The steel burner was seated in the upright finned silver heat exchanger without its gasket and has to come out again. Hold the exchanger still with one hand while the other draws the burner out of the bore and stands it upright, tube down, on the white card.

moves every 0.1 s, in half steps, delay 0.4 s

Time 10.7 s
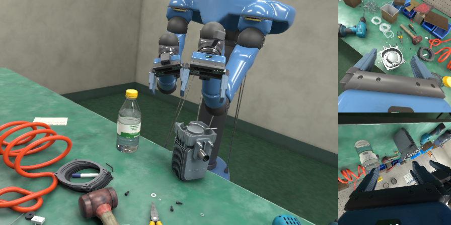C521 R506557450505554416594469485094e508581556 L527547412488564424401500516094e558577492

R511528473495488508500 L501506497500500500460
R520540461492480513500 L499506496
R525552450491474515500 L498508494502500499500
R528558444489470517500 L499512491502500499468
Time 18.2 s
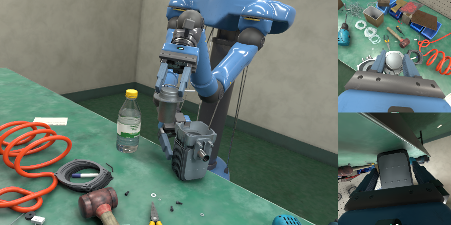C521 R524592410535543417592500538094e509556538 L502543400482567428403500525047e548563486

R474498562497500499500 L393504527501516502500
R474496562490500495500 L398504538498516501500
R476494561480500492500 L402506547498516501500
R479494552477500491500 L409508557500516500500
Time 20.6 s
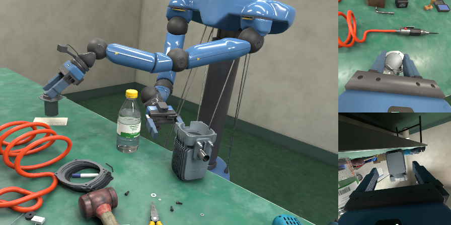C521 R513590437538524410592500539094e505590567 L404579463438567459445500583047e514543516

hold
L500500500500500500521
hold
hold
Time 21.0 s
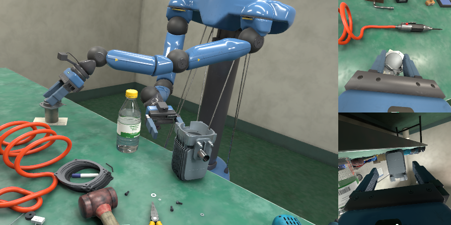C521 R513590437537524410592500539094e505590567 L404584463438567460446500584047e515544516

hold
hold
hold
L501498502
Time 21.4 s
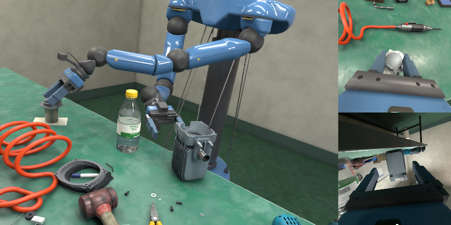C521 R513590437537524410592500539094e505590567 L404584463438567460446500584047e515543516

L501490502
L503476501
L507454503
L513438508500500500526
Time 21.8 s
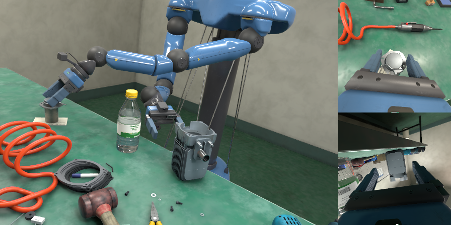C521 R513590437538524410592500539094e505590567 L404584463438567460446500584068e515543516

L524436518
L533444521
L528460517
L519476511
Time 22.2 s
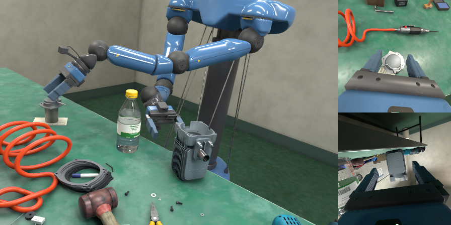C521 R513590437538524410592500539094e505590567 L405576463437567460446500584068e515545516

L509490506
hold
hold
hold
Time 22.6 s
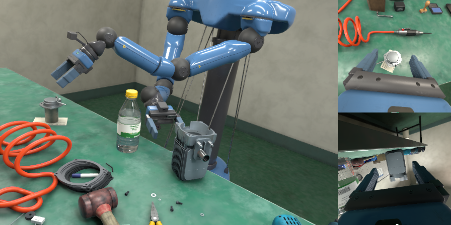C521 R513590437538524410592500539094e505590567 L411566467437567460446500584094e518553518

hold
hold
hold
hold
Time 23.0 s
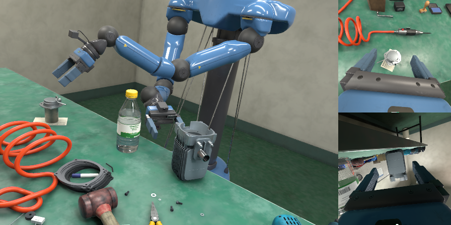C521 R513590437538524410592500539094e505590567 L411565468438567460446500584094e518554518

hold
hold
hold
hold
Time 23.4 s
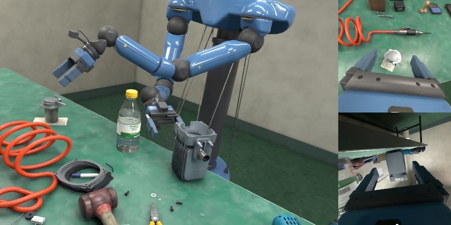C521 R513590437537524410592500539094e505590567 L411565468438567460446500584094e518553518

done
